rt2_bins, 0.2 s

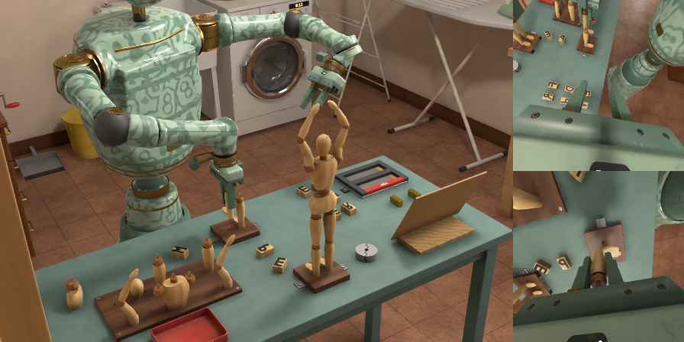R 464 -82 120, 1 0 -100, -95 31 -1, 24. L 456 281 276, -15 -69 -71, -97 25 -3, 41. Base. Camera 1588 -1140 1049, -61 63 -48, 74 67 -4

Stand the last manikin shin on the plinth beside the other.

0 123 129 118 128 128 130 231 128 128 128 128 128 128 160 128 128 128
